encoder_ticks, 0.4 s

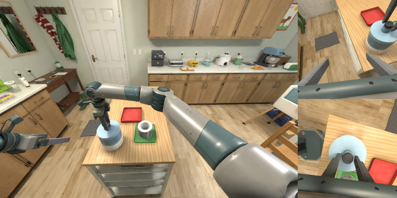R joints 84 -4 -83 70 -98 94 -11, 626 136 193, 0 0 -100, 100 -10 0, 48. L joints 40 79 -43 127 -113 58 25, 571 389 220, 57 -24 -79, -38 -92 0, 128. Torso joints 819. Base. Camera 141 -18 701, 79 -20 -58, -25 -97 0
3002,2004,1100,2845,929,3123,1920,48,2507,2949,1559,3492,757,2708,2336,128,819,0,0,2048

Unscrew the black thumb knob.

2988,2004,1123,2847,907,3138,2558,48,2507,2949,1559,3492,757,2708,2336,128,819,0,0,2048
